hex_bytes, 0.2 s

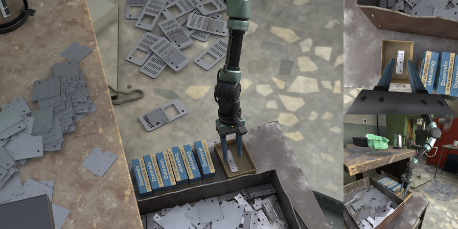R 164 1528 936, 9 94 -32, -96 0 -29, 35. Camera 2056, -1 81 58, 100 2 0

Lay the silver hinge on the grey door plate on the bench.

7AE7F88E9800800800915
